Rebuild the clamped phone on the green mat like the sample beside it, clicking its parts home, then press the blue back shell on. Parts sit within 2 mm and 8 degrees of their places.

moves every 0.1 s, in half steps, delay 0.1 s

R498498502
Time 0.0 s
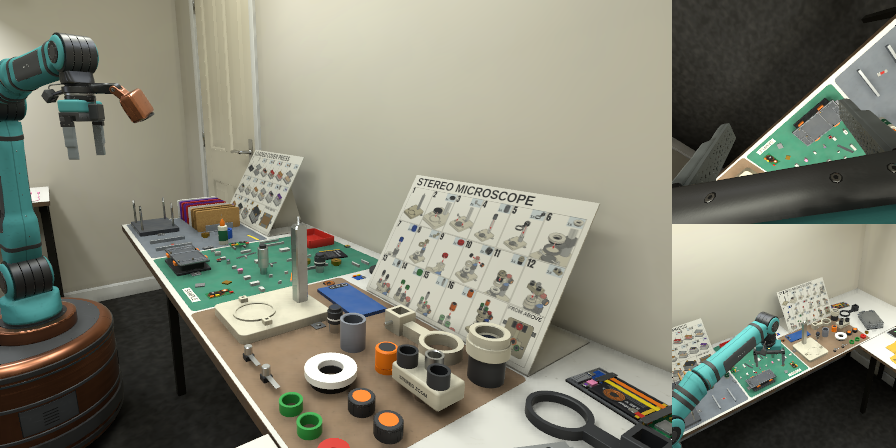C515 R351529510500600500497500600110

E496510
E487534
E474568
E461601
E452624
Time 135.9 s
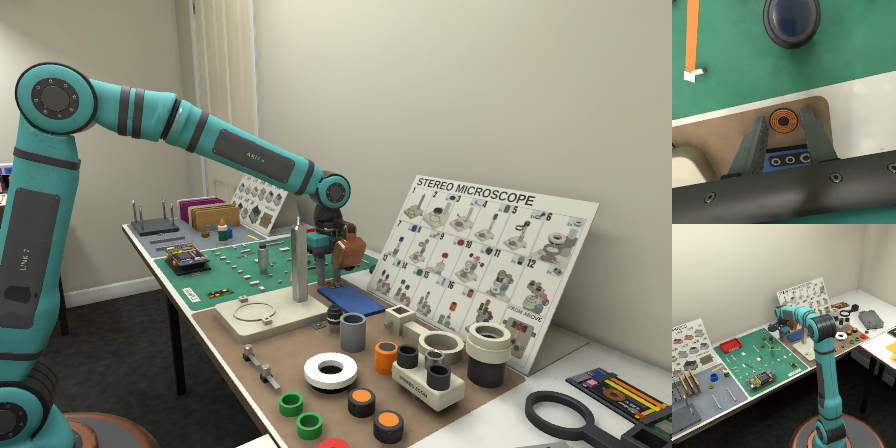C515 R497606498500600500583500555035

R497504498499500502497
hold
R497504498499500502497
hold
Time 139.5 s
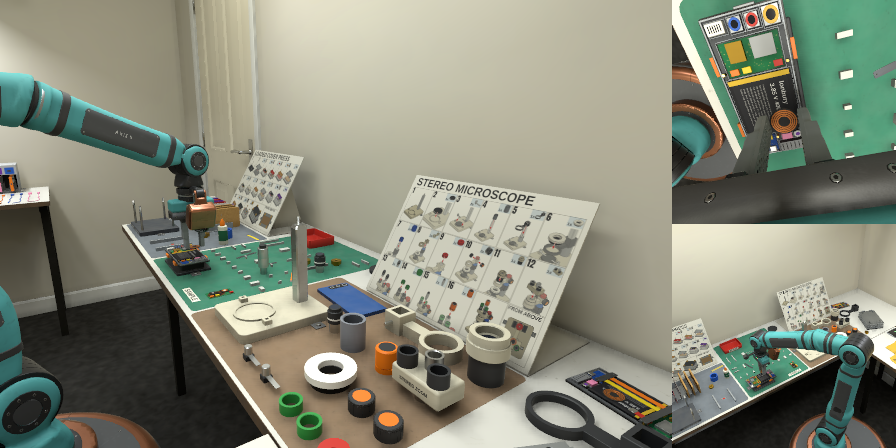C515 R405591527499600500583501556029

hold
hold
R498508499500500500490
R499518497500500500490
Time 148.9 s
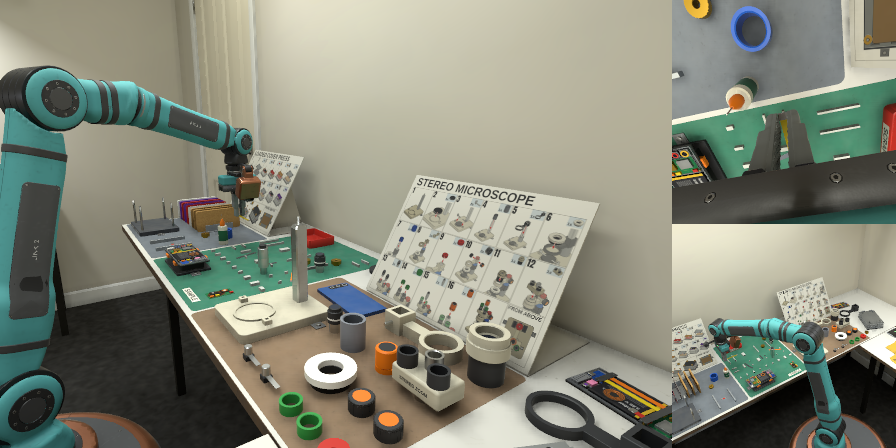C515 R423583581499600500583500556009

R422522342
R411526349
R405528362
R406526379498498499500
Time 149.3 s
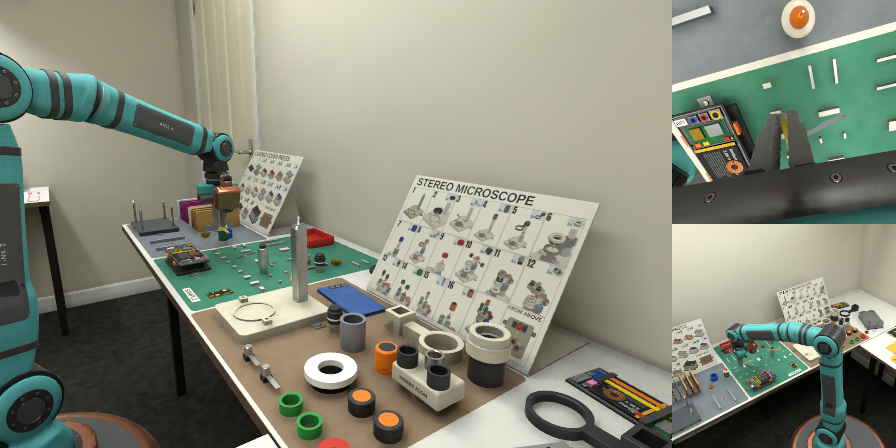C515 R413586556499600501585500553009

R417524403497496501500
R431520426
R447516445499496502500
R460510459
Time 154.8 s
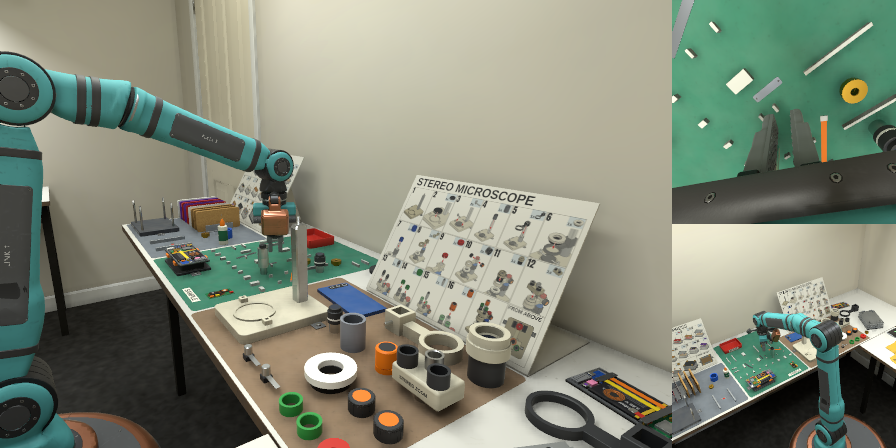C515 R462595528499600500599501514015

R541502476
R530498483500508500503
R519498487
R513498491500504500500
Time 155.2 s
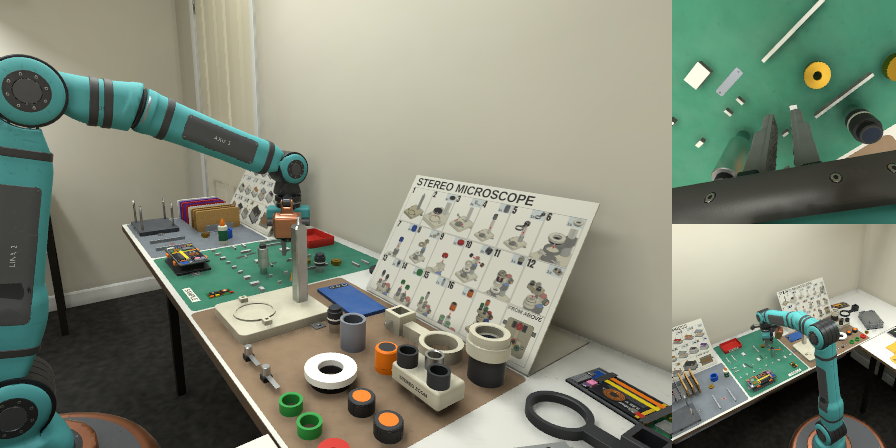C515 R471596524499600500600501507018

hold
R502498496
hold
hold
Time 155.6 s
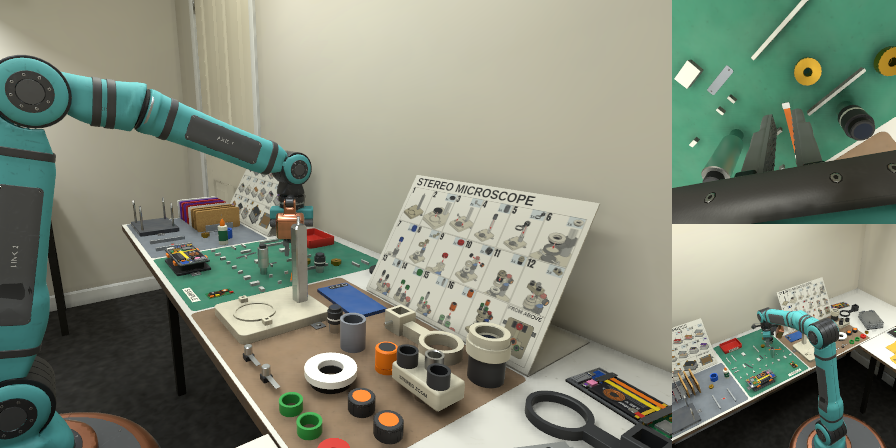C515 R472596523499600500600501505018

R500514498
R500530498
R500542498
R500544498
R498536498
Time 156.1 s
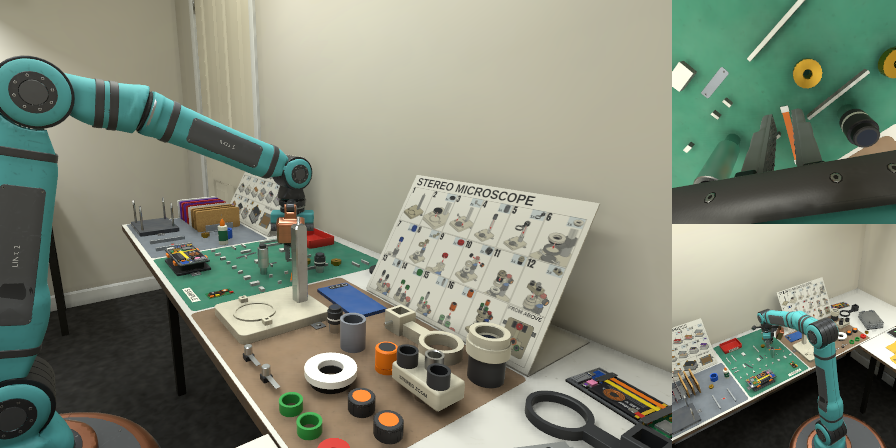C515 R473600522499600500600501505018

R498528498
R498520500
R498514500
R498508500
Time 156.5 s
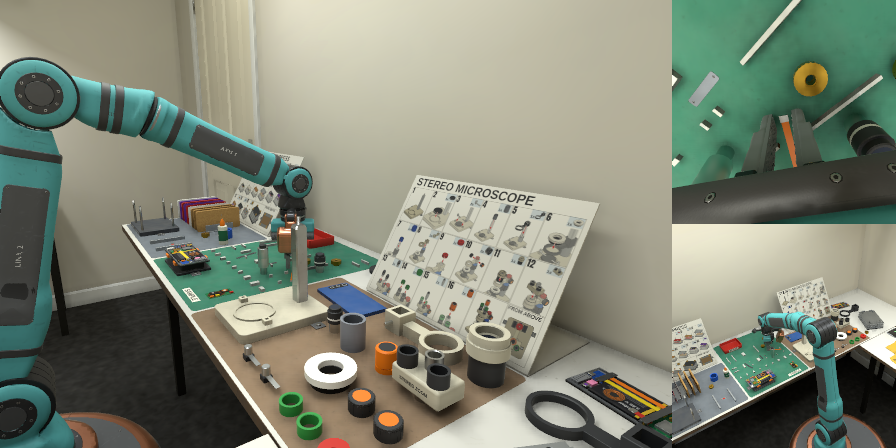C515 R473605522499600500600501505018

hold
hold
R498502498500500500497
hold
hold
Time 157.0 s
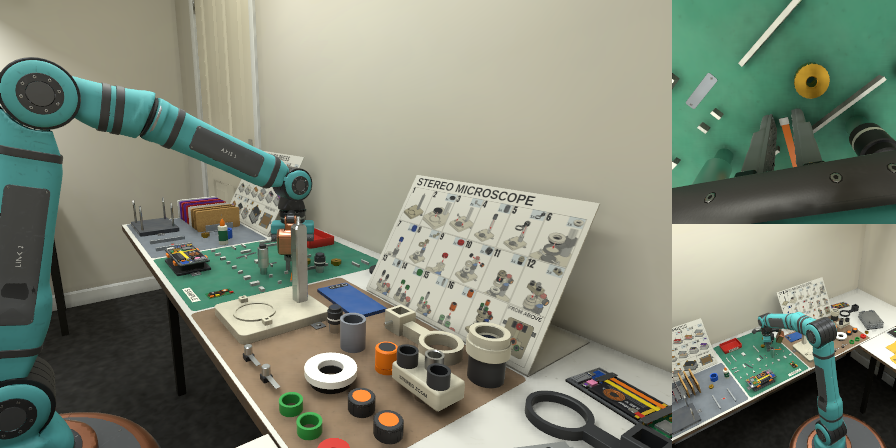C515 R473606522499600500600501505017

R498502498500500500497
hold
R498502498500500500497
hold
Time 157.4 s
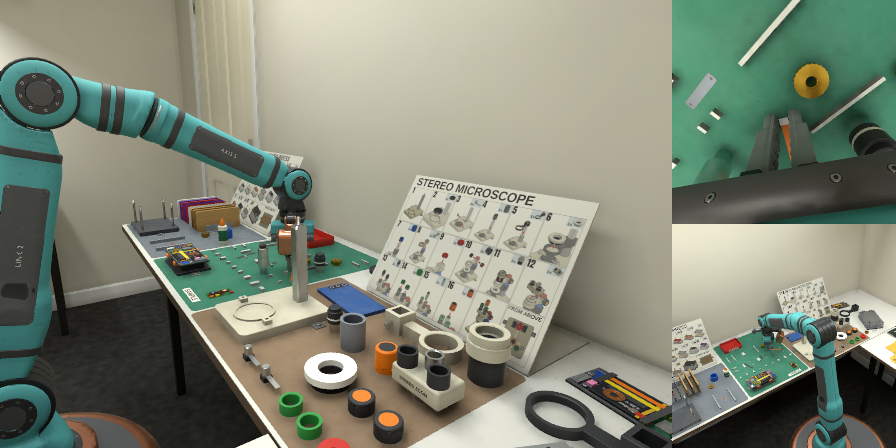C515 R473606522500600500600500505012

R498502500500500500497
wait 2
R498498500
R498482498
R498460498
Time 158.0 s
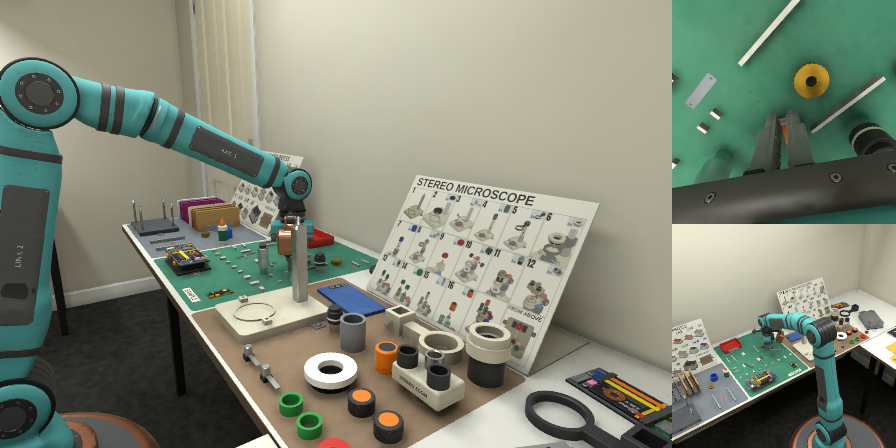C515 R473606522500600500600500505008

R498418498
R496380500
R488348501500498500500
R472336503500496500500
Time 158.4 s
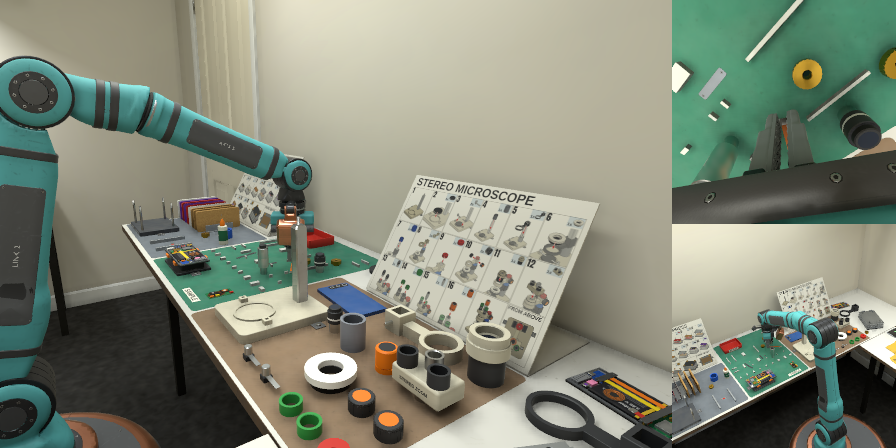C515 R473597522500600500600500505008

R427364508500488500500
R381406513500478500500
R344462517500472500500
R325504519500468500500
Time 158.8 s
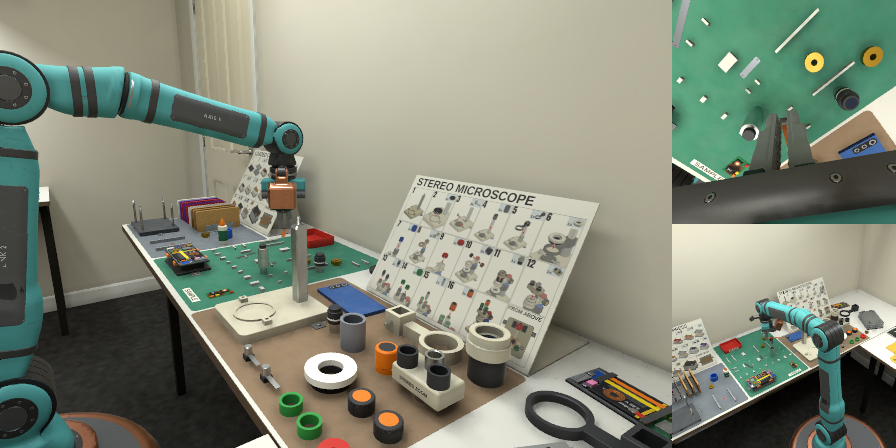C515 R465576524500600500600500510008

R317532521500466502500
R315544521502466502500
R313548521502466502500
R314550519502466501500
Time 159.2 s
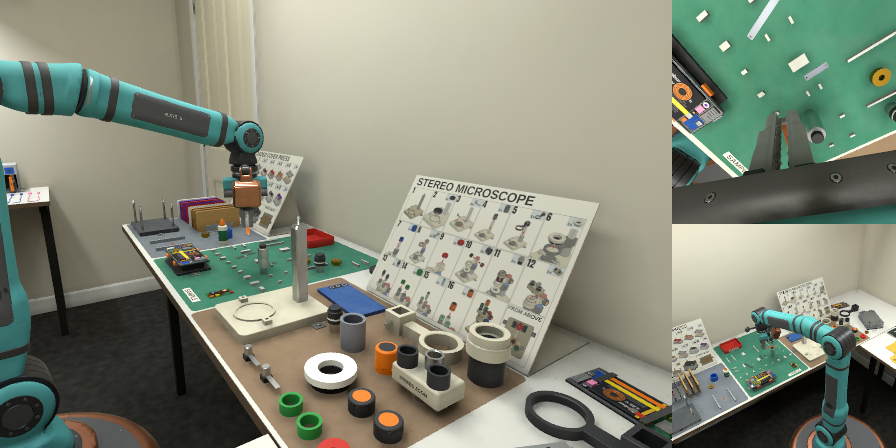C515 R439578527500600499596500527008

R317550518500466500500
R327548518502468501500
R350542516501472503500
R376534514501476503500
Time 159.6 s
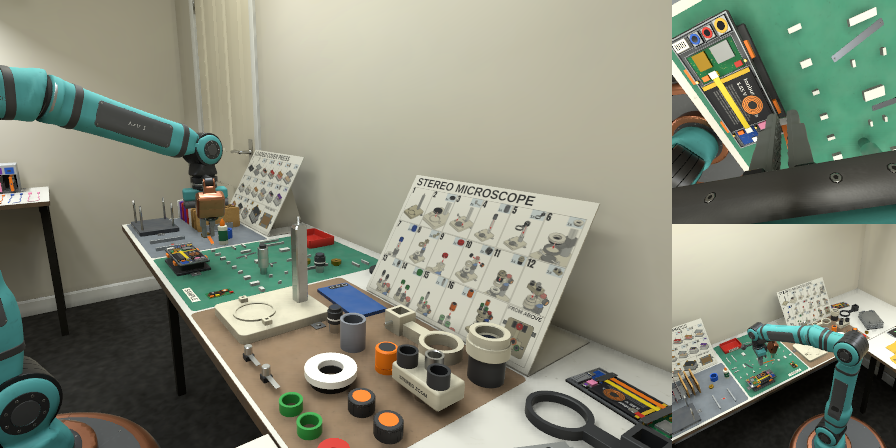C515 R411586530500600500590500543008

R407526510501482503500
R430518506501486503500
R450512505
R465508504500494500500
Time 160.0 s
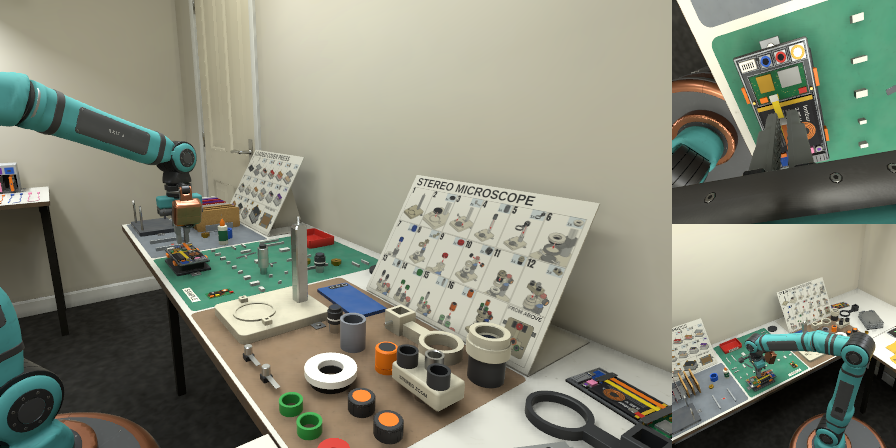C515 R395590532500600500585500553008

R475506503500496500500
R483502501
hold
hold
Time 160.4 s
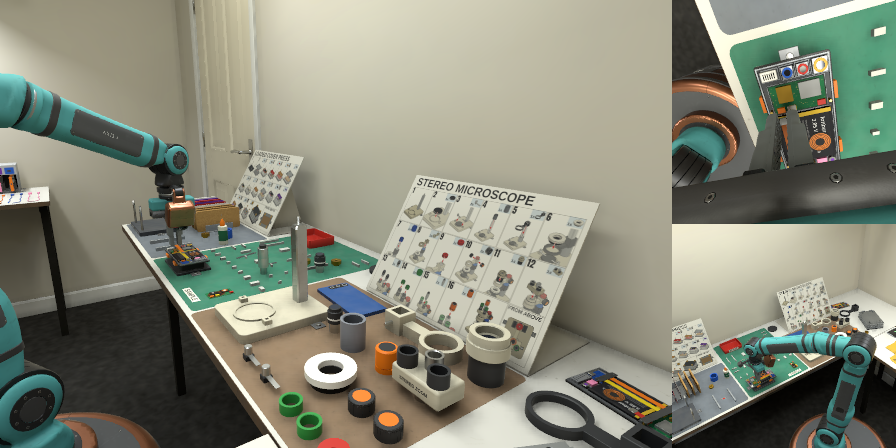C515 R390592533500600500583501555008

hold
hold
R498508499500498500500
R498516499
R498522499
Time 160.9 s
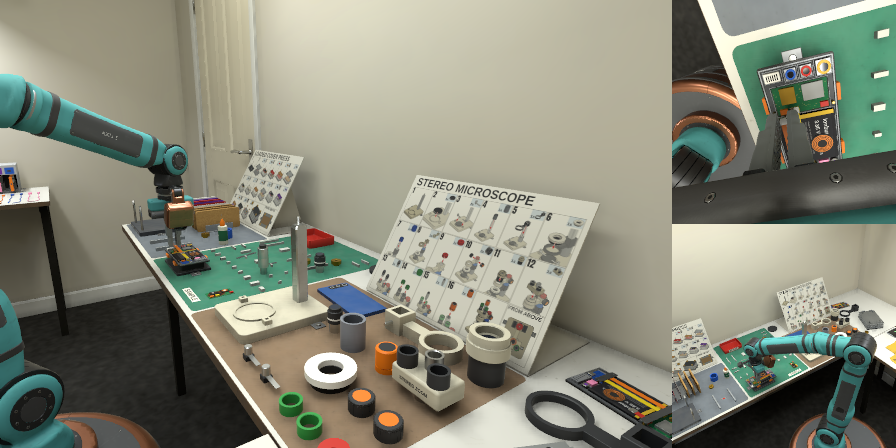C515 R389592533499600500583501556008

R498520499500498500500
R497516498
R498512499
R498508499
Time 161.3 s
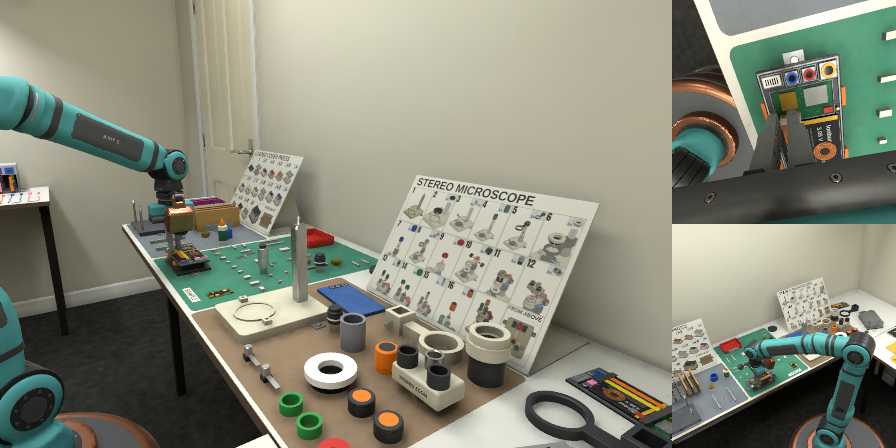C515 R389595533499600500583501557008

R498504499500500500505
R498500499
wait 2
R506494487
R515490474502500501496
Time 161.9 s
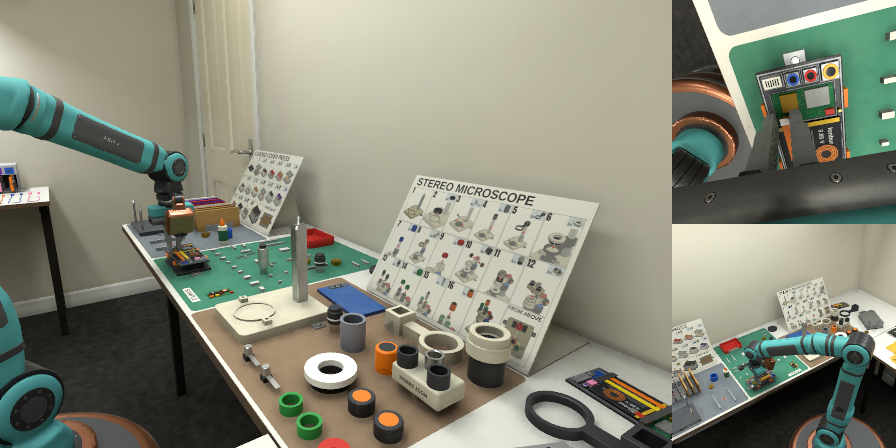C515 R389596533499600499582501557013

R525490457
R532492447500500500490
R528502452
R520510463
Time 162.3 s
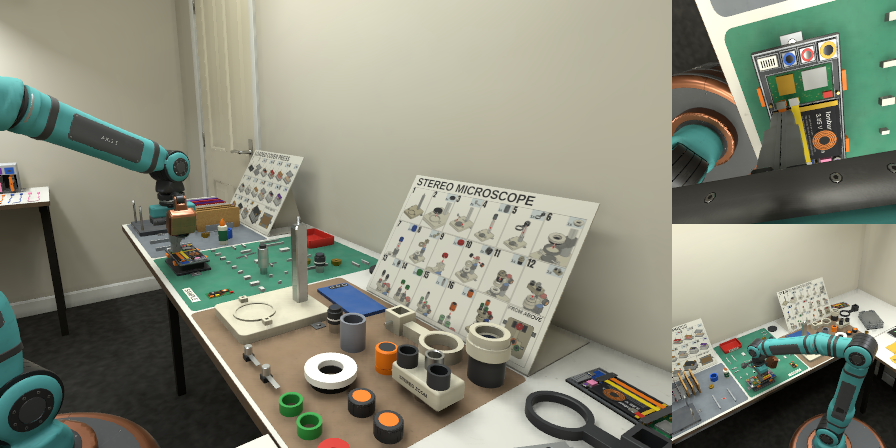C515 R392595528499600500582501557000

R510518478
R505518489
R503516492
hold
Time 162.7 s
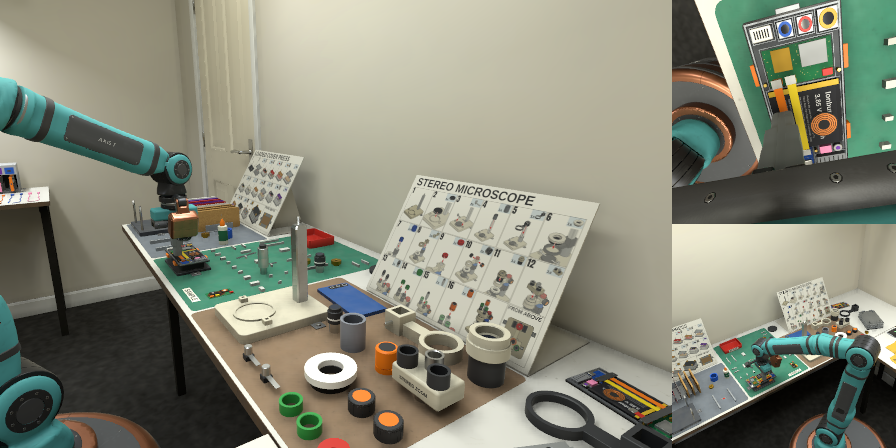C515 R394596524499600500582501557000

R503516492
hold
R503514492498500499500
hold
R503512492
R503498492
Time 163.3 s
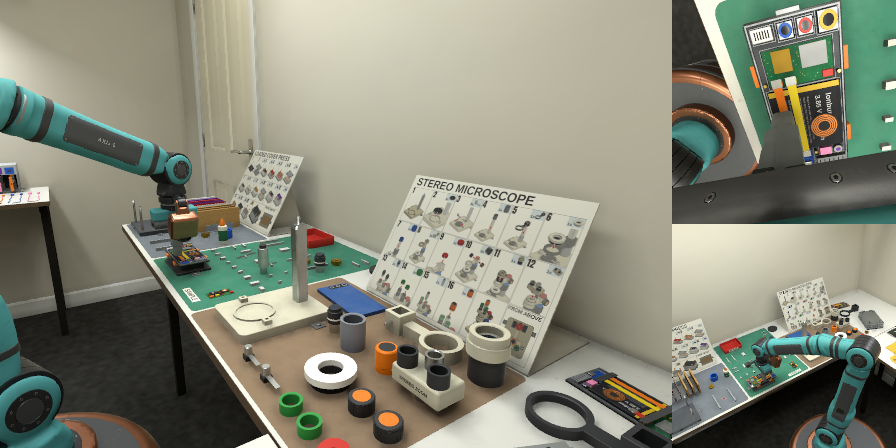C515 R394597525499600501582500557000

R501482496
R490474522498504499500
R473468557498510499510
R451478600500516500507
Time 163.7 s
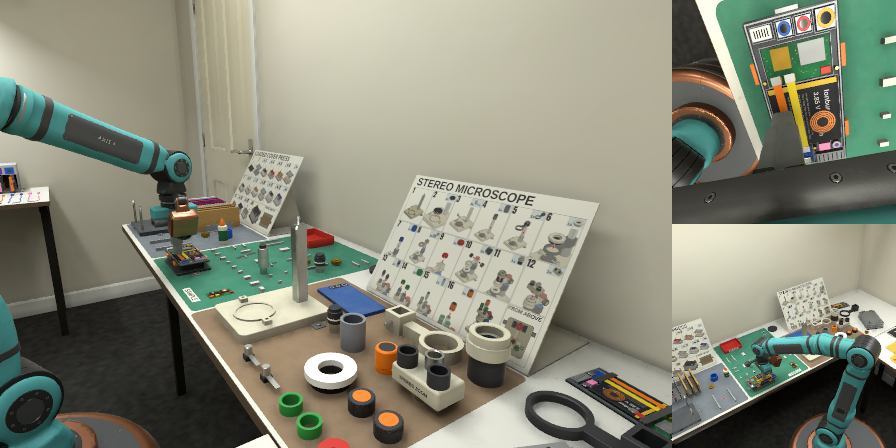C515 R394594525499600500583500556000

R434492632500520500505
R425502652500522500500
R420506662500524500503
R420508659502524501500
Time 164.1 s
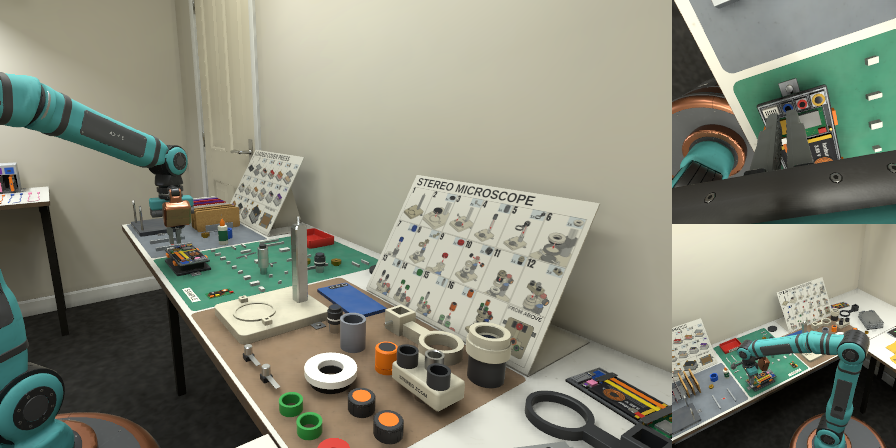C515 R385593545500600500588500547010

R425508650501522503504
R434506628501520503500
R448506604502516501503
R459504578502512501500
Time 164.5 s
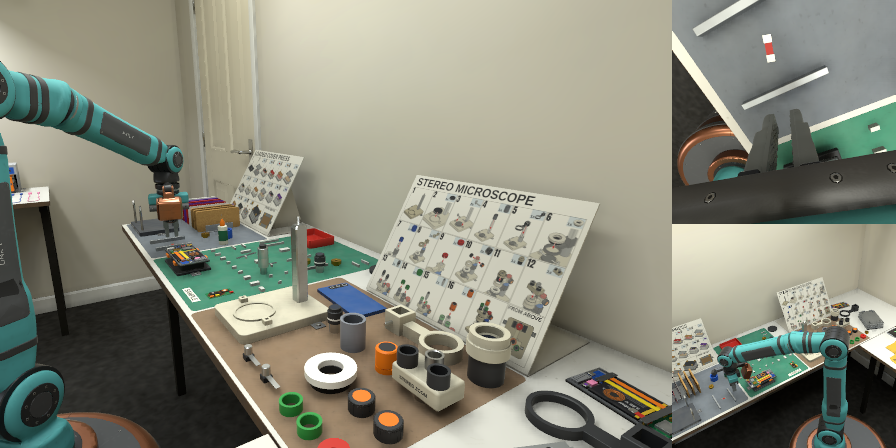C515 R374595567500600499593501537017

R471502558502508501500
R479500541502506501500
R486498529
R489500519
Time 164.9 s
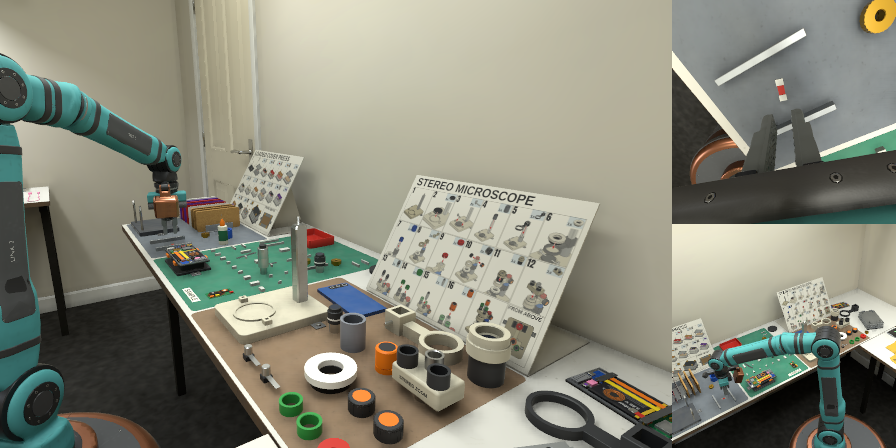C515 R370595576500600500595500532017

R494498513500502500500
R496498507
hold
hold
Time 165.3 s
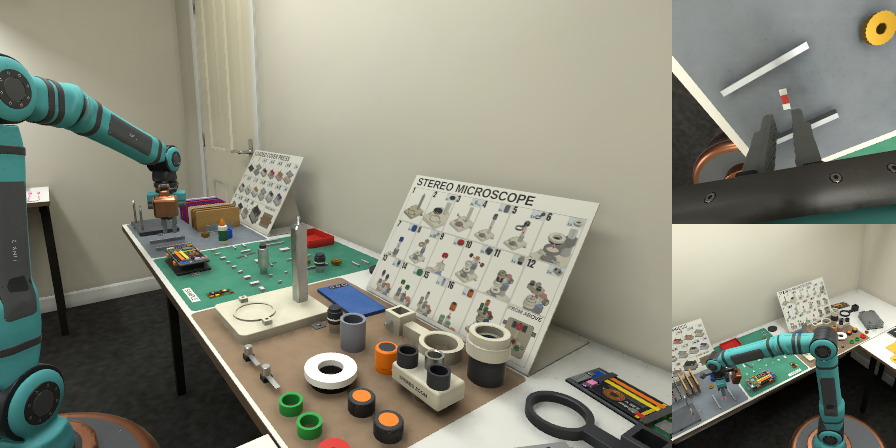C515 R369595578500600500595500531017

hold
R500516500
R502532501
R502546501
R502546501
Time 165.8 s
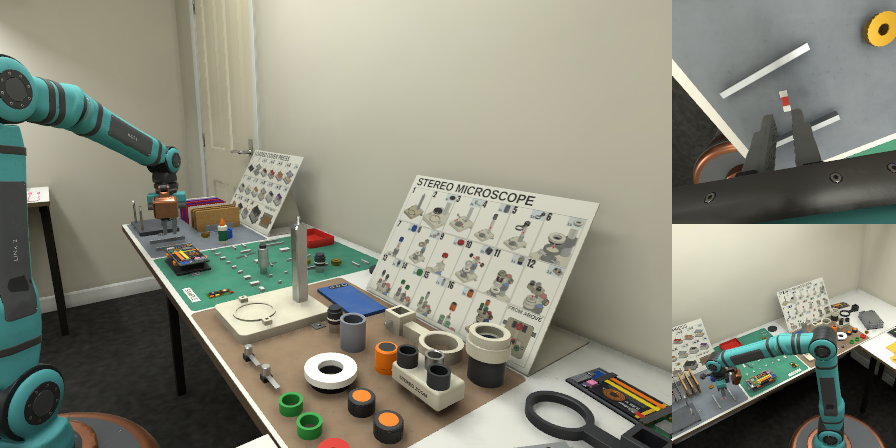C515 R369597579500600500595500531017

R503540499
R501532498
R501522498
R501514498
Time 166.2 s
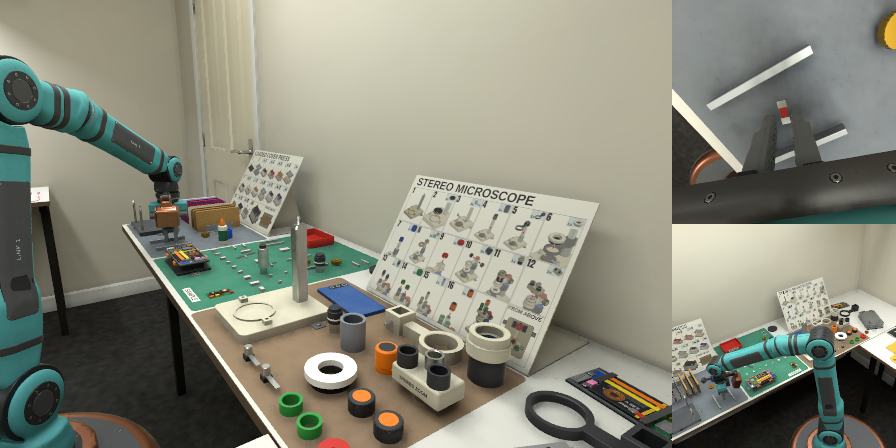C515 R369604579500600499595501531017

R499508497
hold
hold
R499502497500500500497
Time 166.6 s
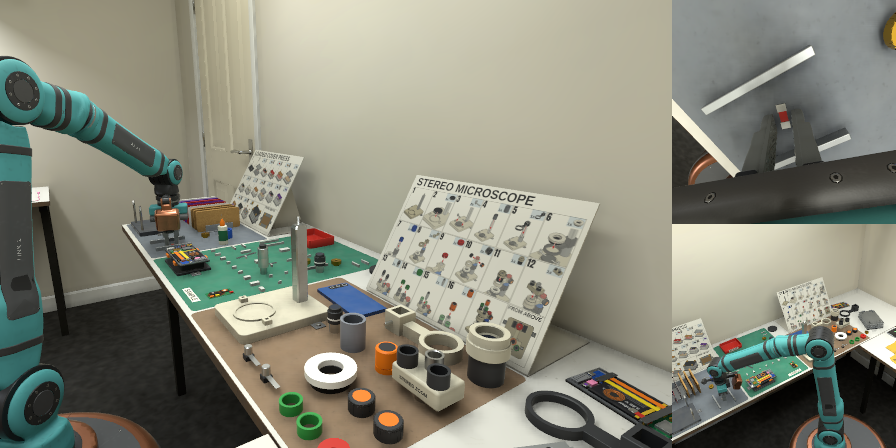C515 R369606579500600500595500531017

hold
R499502497499500502497
hold
R501502498499500502497
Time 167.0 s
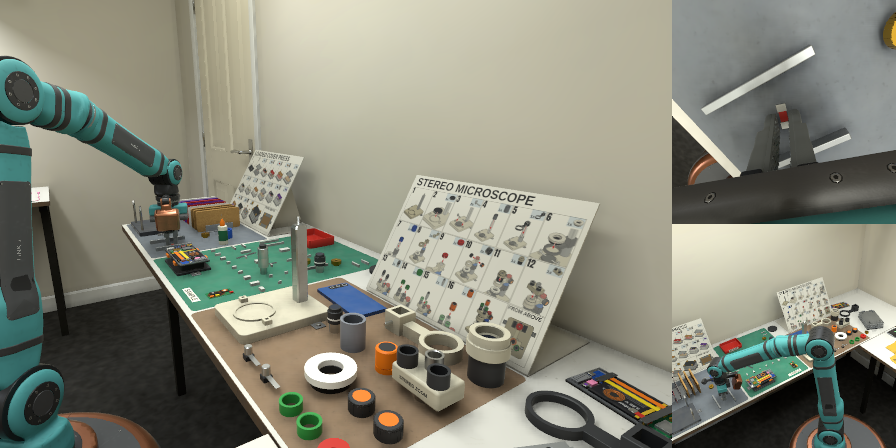C515 R369606579500600500595500531011

hold
R501500498
R501484498
R501464496
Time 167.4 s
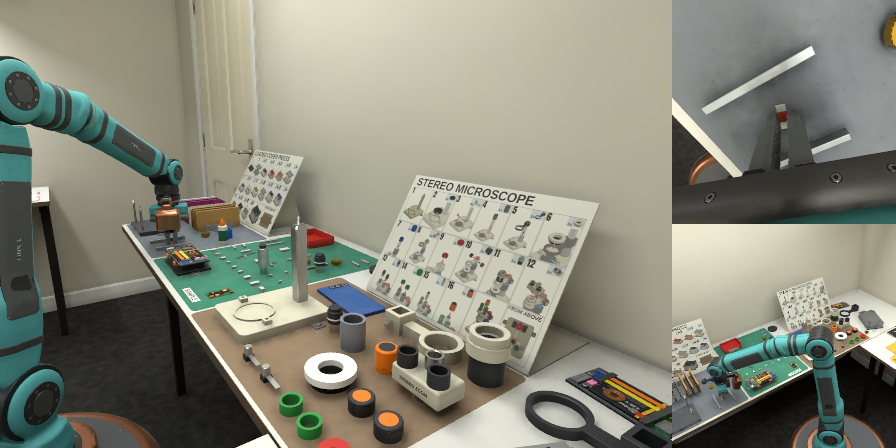C515 R369606579499600500595501531009

R509434486500498500500
R521412467500496500500
R549420434500488500500
R574444400500482500500
